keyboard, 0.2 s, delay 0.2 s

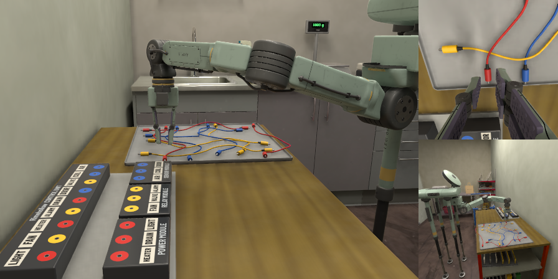R -131 283 1047, 1 100 -7, 100 0 4, 22. Base. Camera 357, 0 27 96, 100 0 0

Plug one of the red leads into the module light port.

> a1 f17 w2 q2
